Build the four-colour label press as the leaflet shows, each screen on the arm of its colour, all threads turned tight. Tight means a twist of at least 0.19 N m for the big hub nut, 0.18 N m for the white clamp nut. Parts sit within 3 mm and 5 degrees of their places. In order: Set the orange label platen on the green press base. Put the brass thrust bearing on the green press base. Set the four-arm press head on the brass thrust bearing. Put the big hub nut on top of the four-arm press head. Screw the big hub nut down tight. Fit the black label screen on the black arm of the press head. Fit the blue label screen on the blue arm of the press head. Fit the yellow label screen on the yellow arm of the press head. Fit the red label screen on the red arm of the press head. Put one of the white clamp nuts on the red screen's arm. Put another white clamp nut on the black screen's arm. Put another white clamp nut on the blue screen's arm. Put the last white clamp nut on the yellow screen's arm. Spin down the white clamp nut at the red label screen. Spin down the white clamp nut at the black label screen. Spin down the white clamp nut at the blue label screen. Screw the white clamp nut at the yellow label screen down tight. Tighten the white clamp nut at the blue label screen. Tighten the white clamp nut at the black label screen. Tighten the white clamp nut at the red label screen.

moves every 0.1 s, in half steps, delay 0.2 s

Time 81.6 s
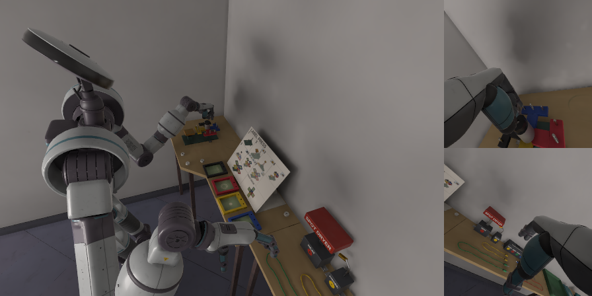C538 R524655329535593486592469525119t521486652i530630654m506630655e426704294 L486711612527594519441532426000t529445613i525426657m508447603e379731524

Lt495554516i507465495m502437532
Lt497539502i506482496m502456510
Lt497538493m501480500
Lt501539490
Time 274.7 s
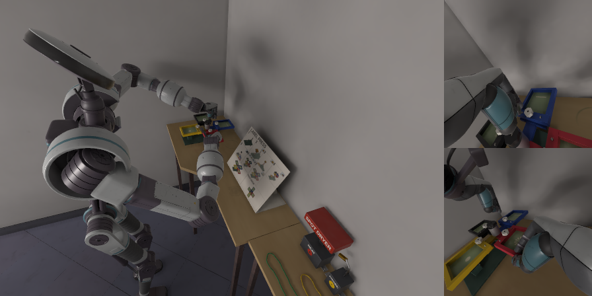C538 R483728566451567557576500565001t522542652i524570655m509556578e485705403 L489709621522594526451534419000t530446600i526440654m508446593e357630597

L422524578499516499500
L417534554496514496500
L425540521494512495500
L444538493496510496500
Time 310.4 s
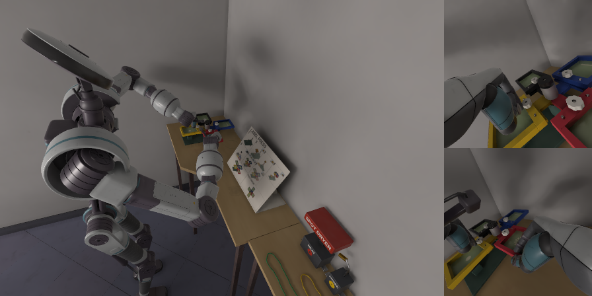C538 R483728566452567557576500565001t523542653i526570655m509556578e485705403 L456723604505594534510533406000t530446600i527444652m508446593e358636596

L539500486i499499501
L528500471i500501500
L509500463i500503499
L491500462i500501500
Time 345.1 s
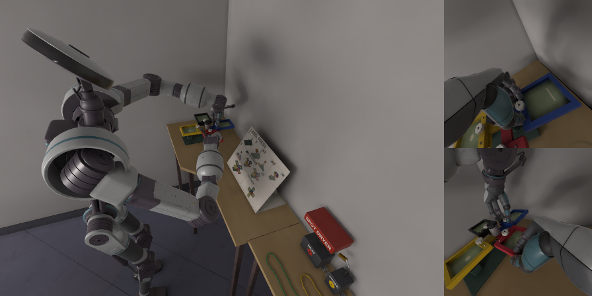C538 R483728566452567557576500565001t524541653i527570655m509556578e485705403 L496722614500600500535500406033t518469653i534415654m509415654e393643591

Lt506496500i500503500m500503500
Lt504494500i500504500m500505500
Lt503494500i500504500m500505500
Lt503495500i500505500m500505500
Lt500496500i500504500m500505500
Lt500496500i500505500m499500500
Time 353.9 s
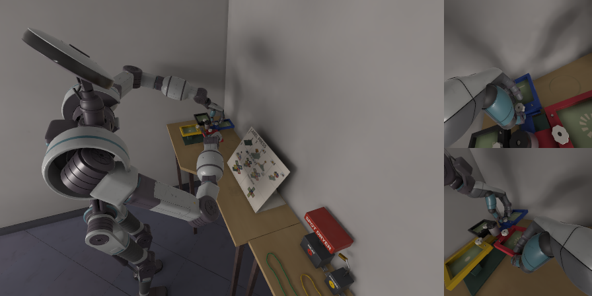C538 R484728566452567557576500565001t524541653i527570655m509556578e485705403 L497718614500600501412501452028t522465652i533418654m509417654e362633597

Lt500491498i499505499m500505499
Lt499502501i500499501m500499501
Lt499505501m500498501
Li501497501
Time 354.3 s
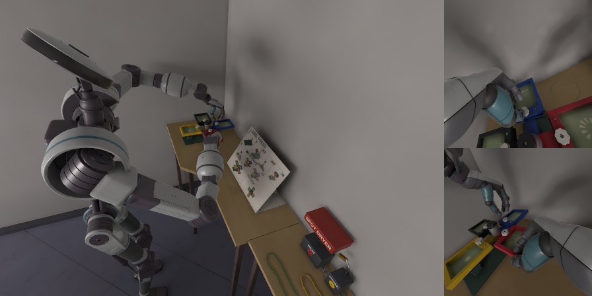C538 R484728566452567557576500565001t524541653i527570655m509556578e485705403 L497713614500600500412500452019t522460652i533421654m509421654e362632597

hold
hold
L511500521500490500500t501503500i500497500m500497500
L518500543500480500500
L505502566500472500500t500502500
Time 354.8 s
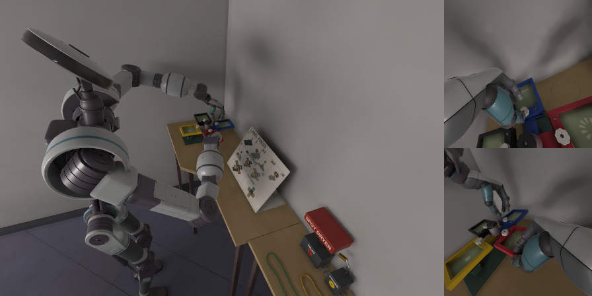C538 R484728566452567557576500565001t524541653i527570655m509556578e485705403 L497712614500600500413500452028t521466653i534418655m509418654e362632597

L479504575500468500500
L446504567500464500500e472492502
L422504546500462500500e451488501
L409508515501462499500e438490501
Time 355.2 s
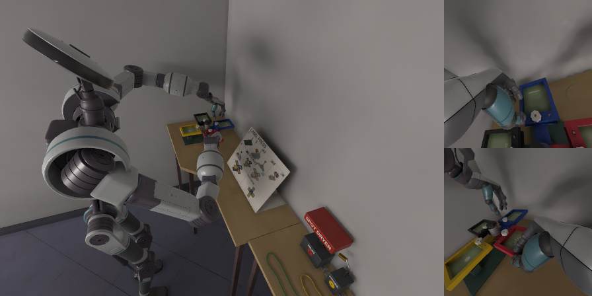C538 R484728566451567557576500565001t524541653i527570655m509556578e485705403 L496713628500600500424500435033t521469653i534415655m509415655e363632597

L409512494500464500500
L428512476500470500500
L450508472501476501500
L473508479500486503500
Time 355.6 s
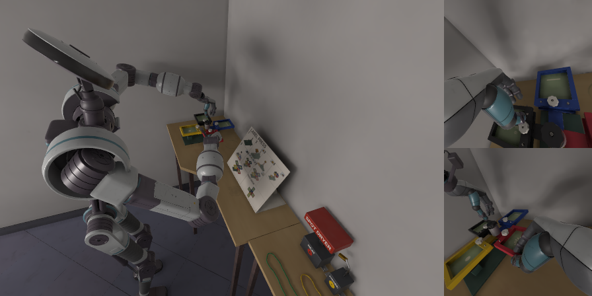C538 R483728566452567557576500565001t524541653i527570655m509556578e485706403 L478715630501600499444500417033t521469653i534415655m509415655e350630596

L491506489
hold
hold
L500500500500500500500
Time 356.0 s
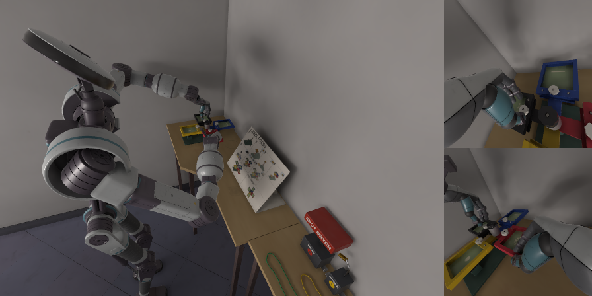C538 R483728566452567557576500565001t524541653i527570655m509556578e485705403 L473716626500600500451500413033t521469653i534415655m509415655e348630596

hold
hold
hold
L500514500
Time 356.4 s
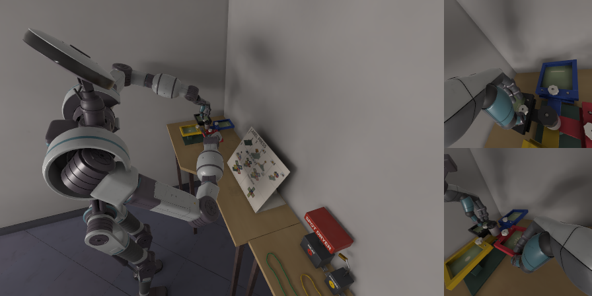C538 R483728566452567557576500565001t524541653i527570655m509556578e485705403 L473716626500600500452500413033t521469653i534415655m509415655e348630596

L500526500
L500532500
L500528500
L499520499
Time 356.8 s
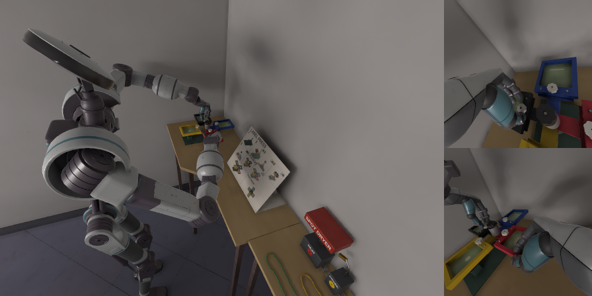C538 R483728566452567557576500565001t524541653i527570655m509556578e485705403 L473721626500600500451500413033t521469653i534415655m509415655e349631596

hold
hold
hold
hold
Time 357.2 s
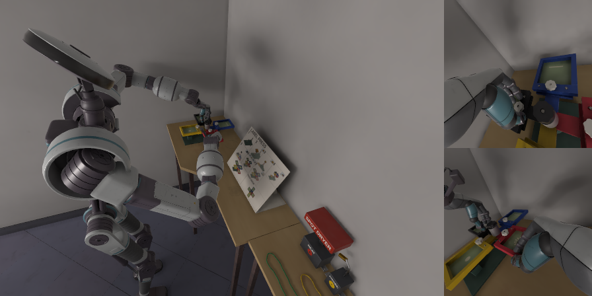C538 R483728566452567557576500565001t524541653i527570655m509556578e485705403 L473722626500600500451500413033t521469653i534415655m509415655e350632596

Lt500496500i500505500m500504500
Lt500495500i500506500m500505500
Lt500495500i500506500m500505500
Lt500496500i500506500m500505500
Lt500501500i500506500m500505500
Lt500502500i500507500m500505500
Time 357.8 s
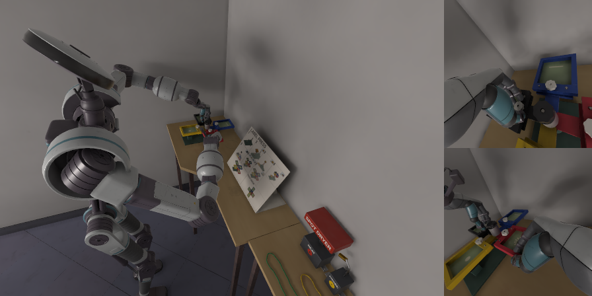C538 R483728566452567557576500565001t524541653i527570655m509556578e485705403 L473722626500600500451500413022t521464653i534422655m509421655e349632596

Li500502499m500505500
Lt500494499i499504499m500502499
Lt501482496i498509497m500506497
Lt503472491i497514495m499510494
L500502500t503470489i497516494m499513494
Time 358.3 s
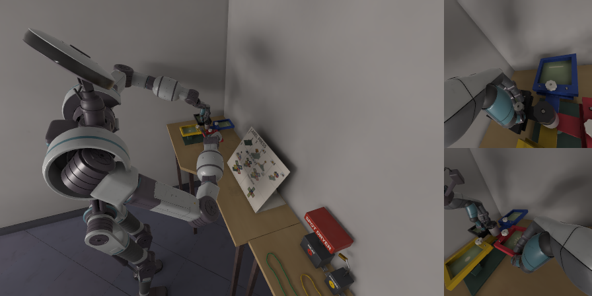C538 R483728566452567557576500565001t524541653i527570655m509556578e485705403 L473722626500600500452500413018t521464653i534426655m509426654e349632596

L501504499t504470490i497517494m499514494
L501504499500518500500t503477493i498514496m499511496
L501504499499550501500t503478493m499510496
L500504497499572501500t503473491i498516495m499512495
L498506496499572501500t503470489i497518493m500513494
L497506497497564500500
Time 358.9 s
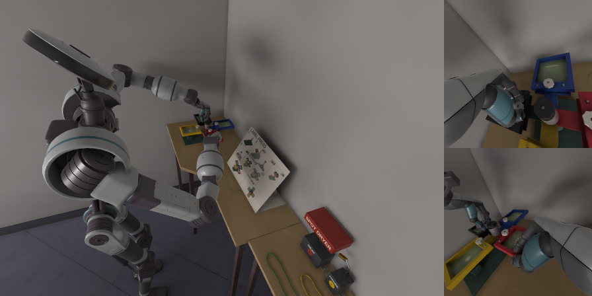C538 R483728566452567557576500565001t524541653i527570655m509556578e485705403 L473722626500600500434500425016t521463653i534426655m508427654e345631596

L500506497497558500500
L500506497497554500500
L500506497499536501500e507494501
hold
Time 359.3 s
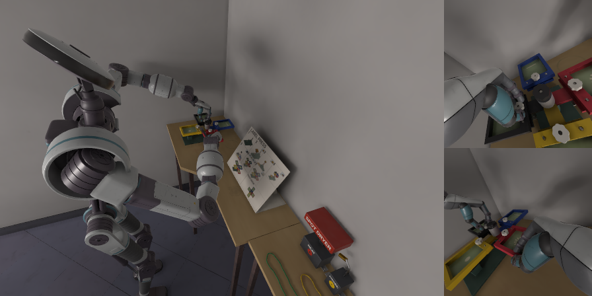C538 R484728566452567557576500565001t524541653i527570655m509556578e485705403 L473722626500600501408500460016t522462653i534426655m509427654e343630595

hold
hold
hold
hold
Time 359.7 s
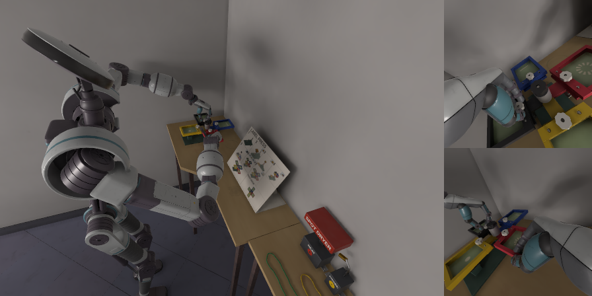C538 R484728566452567557576500565001t524541653i527570655m509556578e485705403 L473722626500600500405500470015t522462653i534426655m509427654e343629595

hold
L498506496499522501500
L498504496499544501500
L498504496499554501500
L498504496499546501500
L501504496499526501500
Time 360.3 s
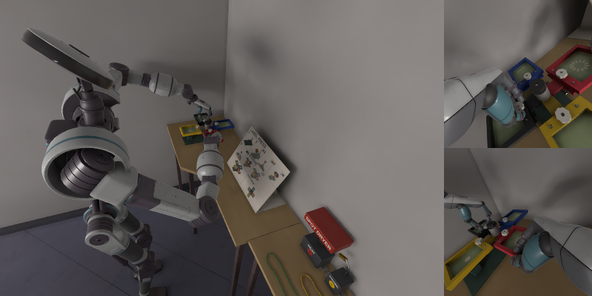C538 R484728566452567557576500565001t524541653i527570655m509556578e485705403 L473722626500600500401501488015t523462653i534426655m509428654e345630595

Ri502475488 Lt500472490m499511495
hold
hold
hold
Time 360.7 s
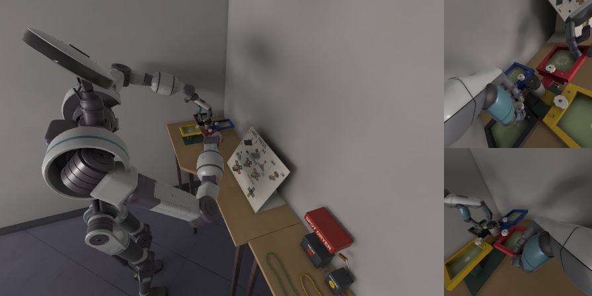C538 R484728566452567556576500565001t524541653i529570655m509556578e485705402 L473722626500600500400500504014t523461653i534426655m508428654e346631596

hold
hold
L500502497500526500500
L499502499500550500500
L499502499499564501500t499472490
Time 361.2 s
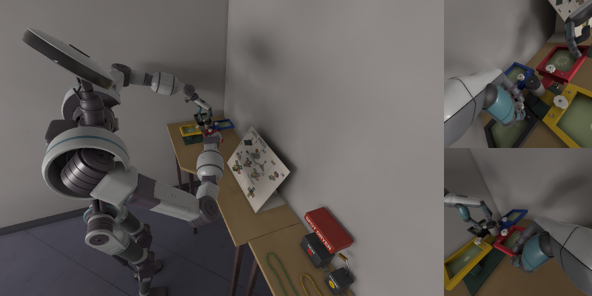C538 R484728566452567556576500565002t525541653i530570655m509556578e485705403 L473722626500600500400500510014t523461653i534426655m508428654e347631596

L499502499499572501500
L500502497499564501500
Rt500530488 L500502497499536501500
hold
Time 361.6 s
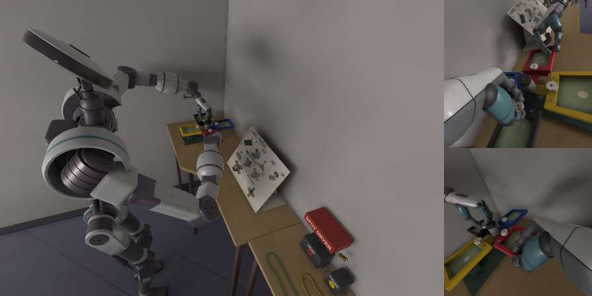C538 R484728566452567556576500565002t525541653i530570655m509556578e485705403 L473722626501600500415500553013t523461653i534426655m508428654e357636596

L497502497
Lt497473490
hold
hold
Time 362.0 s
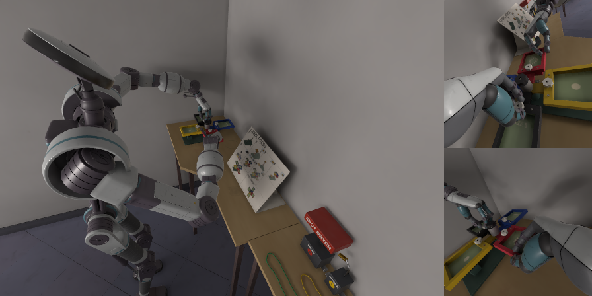C538 R484728566452567556576500565002t525541653i530570655m509556578e485705403 L473722626500600500418500557015t523462653i535426655m508428654e358636596

hold
Lt498484496i498510497m500506498
Lt500499500i500501500m500501500
Rt501531488 Lt500501500i500499500m500499500
hold
Lt500500499i500499499m500499499
Li500499500m500499500
Lt500504500i500495500m500496500
Lt499508500i499491500m501489500
L499502499500500500500t498507500m501488500
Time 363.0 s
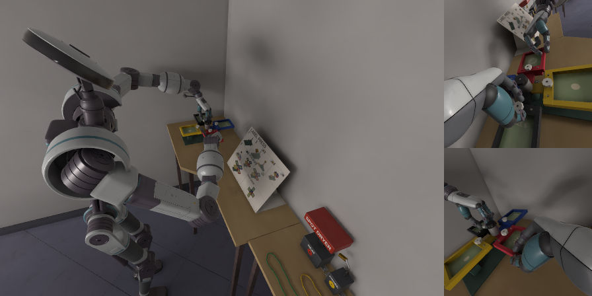C538 R484728566452567556576500565002t526541653i530570655m509556578e485705403 L473722625500600500418500557023t523466653i535422655m508423654e358636596

Lt498503500m501491500
Lt499499501m501498501
Lm501502501
Lt500498500
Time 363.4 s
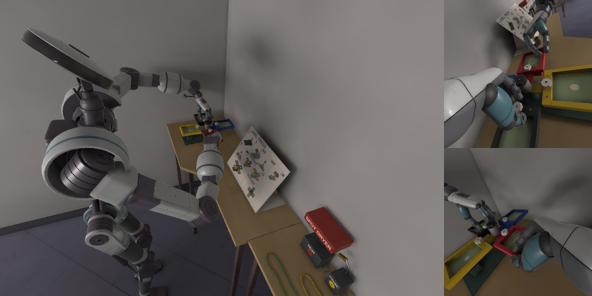C538 R484728566452567556576500565001t526541653i530570655m509556578e485705403 L473722625500600500418500557036t522470653i534415655m509413655e358636596

hold
hold
L500500503500472500500m499501499
L500500503500442500500
L496498504500428500500m499502499
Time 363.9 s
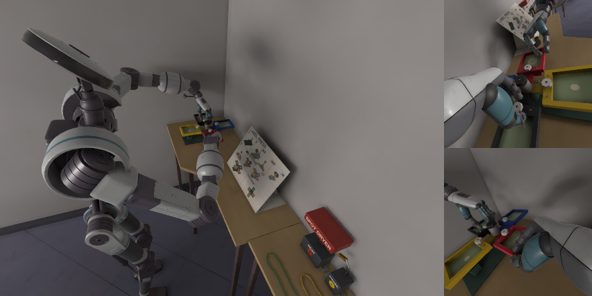C538 R484728566452567556576500565001t526541653i530570655m509556578e485705403 L473722625499600500412500547034t522468653i534415655m510412655e357636596

Rt502531487 L495498506501430499500m499505498
L496498510503438497500m498508498
L497500516504442498500m497510497
L497498519504442498500m496512497
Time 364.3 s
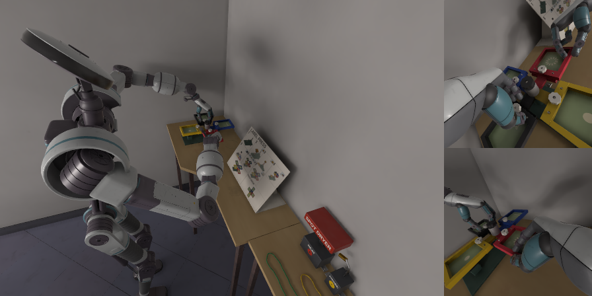C538 R484728565452567556576499565001t526542653i531571655m508556579e485705403 L473722623499600499400499505038t517470653i534415655m513408656e347632596

L497498521504440498500t508498501m494513496
L494498524504438498500t513497501m493514496
Ri499472487 L495498527504436498500t517495501m492514495
Rt502528488 L492498530506432500500t520493501m491515495
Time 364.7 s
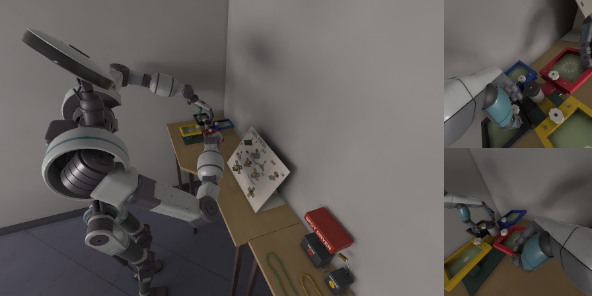C538 R485728565452567557576499565000t526544652i531572655m508556579e485705403 L474722621500600498403499476040t505473652i534415655m516411656e343631595

Rt502525489 L489498533504428501500t527491502
Rt502521491i506469488 L489500536506416502500t532489502m490514495e513518501
Rt496513495i506468487 L484502542507406504500t523491500m490515494e521534500
L473502546509410505500t500501500m491513494
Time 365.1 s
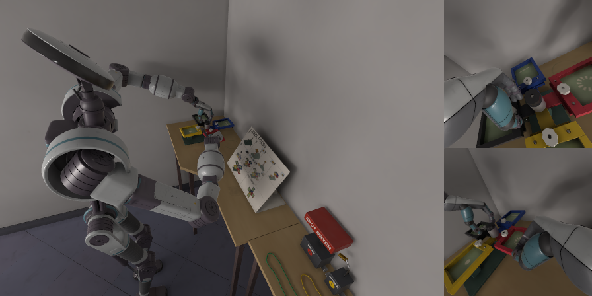C538 R485727565452566557576499565000t529556648i524575655m509556578e485705403 L477722620501600496420499440032t525467653i534416655m514415655e345632595

L465502546509438505500t494503500
L464502543t498501500m494504497
Lt497501500m499499500
Li496495501m500498501
